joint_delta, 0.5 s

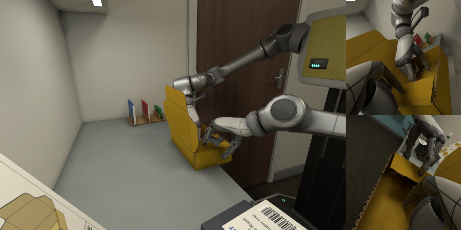R joints 45 41 -48 98 78 -63 -29, 629 -112 18, 0 1 -100, 19 98 1, 43, tips 12 9 133, 16 89 135, 7 47 78, -11 43 70. L joints 45 45 -66 112 33 -32 30, 614 20 62, 20 -29 -93, -52 77 -36, 35, tips 13 -17 134, 15 -88 136, 7 -47 79, -11 -44 71. Torso joints 766. Base. Camera 892 441 343, -30 -90 -32, -95 32 -2

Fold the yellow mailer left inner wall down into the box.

R495496496490499503492499t500500500i500501501m500500499r500500500 L684525349458777533335493t501496500i501502500m500500501r500500500 T499 B500500500
